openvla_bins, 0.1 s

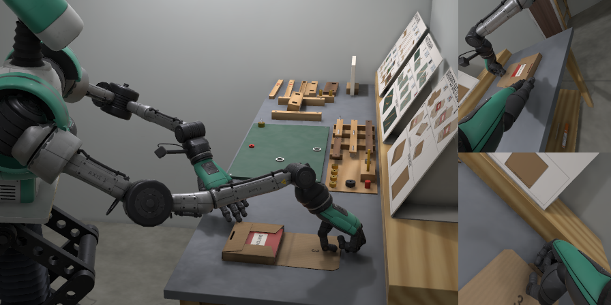R 252 230 1426, -2 93 36, 100 3 -4, 6, tips 17 32 106, 18 63 108, 6 43 74, -10 40 66, -22 39 59. L -43 158 1616, 7 94 32, -56 -23 79, 30, tips 56 -104 75, 27 -143 97, 4 -153 102, -18 -145 97, -40 -123 85. Base. Camera 724, -2 -93 -35

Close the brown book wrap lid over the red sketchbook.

128 128 128 128 128 128 15 128 130 128 128 126 128 128 128 128 128 128 128 128 128 128 128 128 128 128 128 128 39 128 128 128 128 128 128 128 128 128 128 128 128 128 128 128 128 128 128
